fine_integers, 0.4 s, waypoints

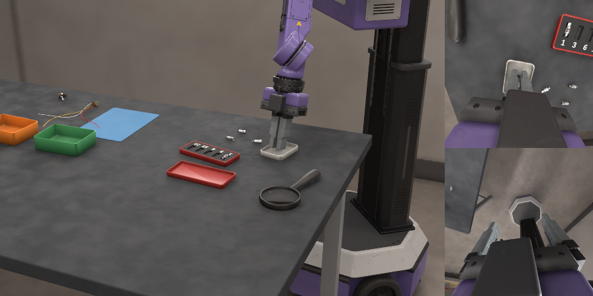R 422 40 309, 0 0 -100, 0 -100 0, 94. L 471 522 28, 20 16 -97, 64 -77 0, 8. Camera 943 1837 628, -23 -89 -40, -97 25 0
42240,3985,30915,31416,2,-4,9400,47139,52218,2845,-28508,-10304,-3685,846

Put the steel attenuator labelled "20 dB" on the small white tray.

42229,3971,30921,31417,0,-2,9400,47124,52146,2411,-28506,-10297,-3704,1446
